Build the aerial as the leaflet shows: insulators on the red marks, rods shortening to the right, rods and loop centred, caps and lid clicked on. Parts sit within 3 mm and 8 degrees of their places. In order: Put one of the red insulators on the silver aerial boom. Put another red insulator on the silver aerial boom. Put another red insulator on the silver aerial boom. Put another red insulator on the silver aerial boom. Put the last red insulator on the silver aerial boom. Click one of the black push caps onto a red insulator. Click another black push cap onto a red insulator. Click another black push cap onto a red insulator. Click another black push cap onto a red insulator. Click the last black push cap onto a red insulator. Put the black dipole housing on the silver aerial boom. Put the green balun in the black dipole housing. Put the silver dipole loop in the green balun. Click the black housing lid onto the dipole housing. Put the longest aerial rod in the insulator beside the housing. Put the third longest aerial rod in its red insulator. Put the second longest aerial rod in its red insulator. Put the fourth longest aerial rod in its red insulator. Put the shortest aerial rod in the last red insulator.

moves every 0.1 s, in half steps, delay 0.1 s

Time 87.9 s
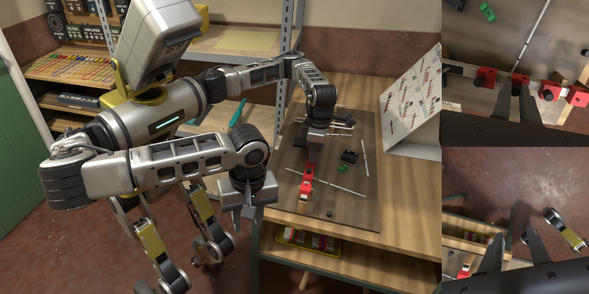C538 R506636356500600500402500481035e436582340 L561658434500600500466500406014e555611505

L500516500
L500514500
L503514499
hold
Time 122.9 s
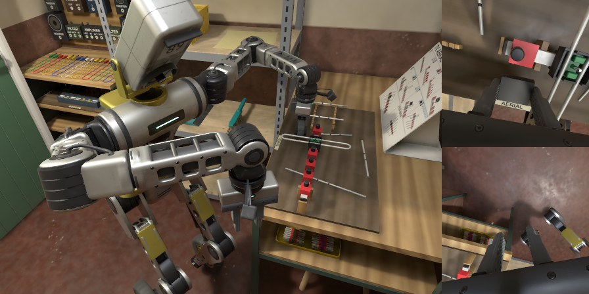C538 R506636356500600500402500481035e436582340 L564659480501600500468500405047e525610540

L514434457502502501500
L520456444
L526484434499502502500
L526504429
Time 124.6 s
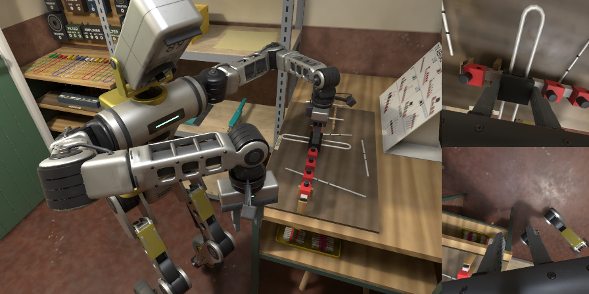C538 R506636356500600500402500481035e436582340 L571658461500600500467500406047e542611527

L500520500
hold
hold
L501510498
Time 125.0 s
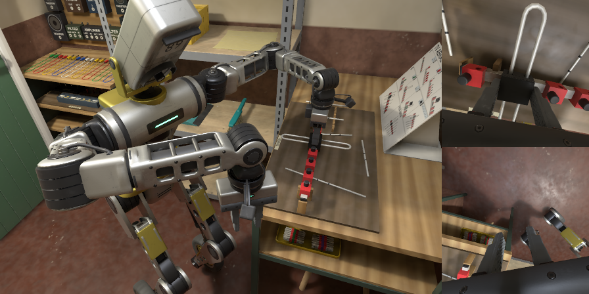C538 R506636356500600500402500481035e436582340 L571659461500600500467500406047e542611527

L501502498
hold
hold
hold
hold
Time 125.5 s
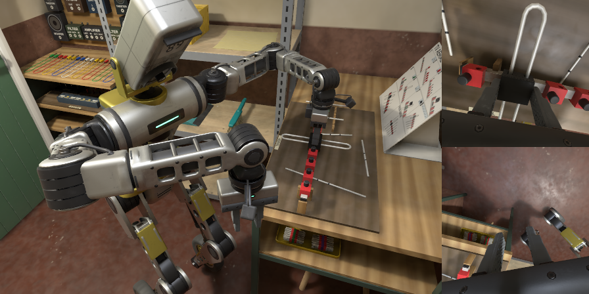C538 R506636356500600500402500481035e436582340 L571659461500600501467500406047e542612527

L501502498498500499510
L501502498498500499508
hold
hold
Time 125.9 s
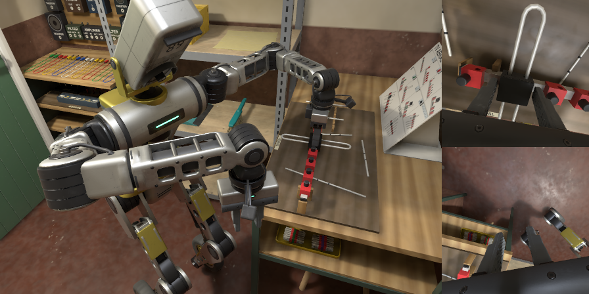C538 R506636356500600500402500481035e436582340 L571659461500600500467500406055e542611527

hold
hold
L500478500
L499458497
L502454489500502500500
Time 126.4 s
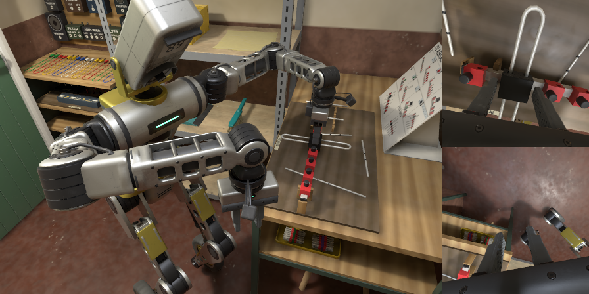C538 R506636356500600500402500481035e436582340 L571655461500600500467500406055e542611526

L503464479500504500465
L510490452500508500500
L516514423500512500500
L519534406502518501500
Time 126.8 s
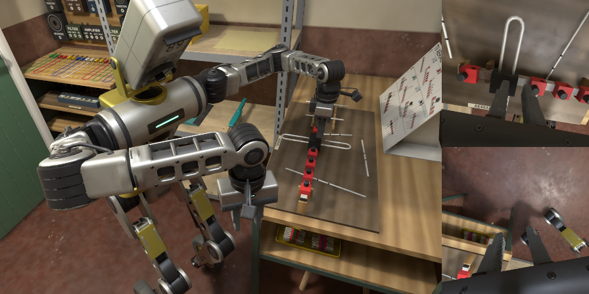C538 R506636356500600500402500481035e436582340 L573652451500600500461500408020e549613517

L518544401500520500500
L519552402500520500500
L517552410500518500500
L512548433498512499500e517514445
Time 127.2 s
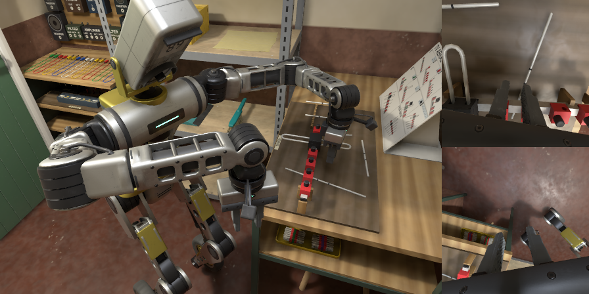C538 R506636356500600500402500481035e436582340 L577661432499600501450500414020e556616503

L508538460498508499500e509508466
L506520483e503506488
Le500500500
hold
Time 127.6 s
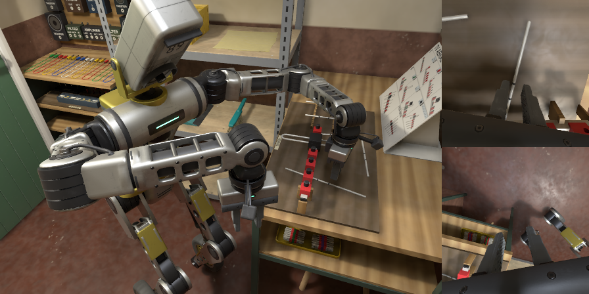C538 R506636356500600500402500481035e436582340 L578668425499600500445500416020e559619494

hold
L500512500
L500526500
L500538500
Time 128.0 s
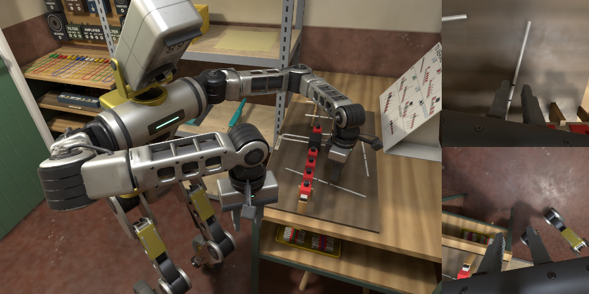C538 R506636356500600500402500481035e436582340 L578669425500600500445500416020e559619494

L500544500
L500538500
L500524500
L500512500
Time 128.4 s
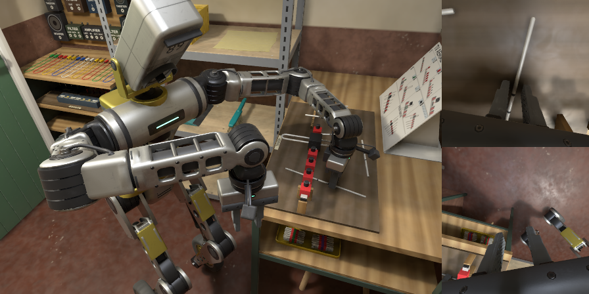C538 R506636356500600500402500481035e436582340 L578677425499600500445500416020e558622494

hold
hold
L500500500500500500480
hold
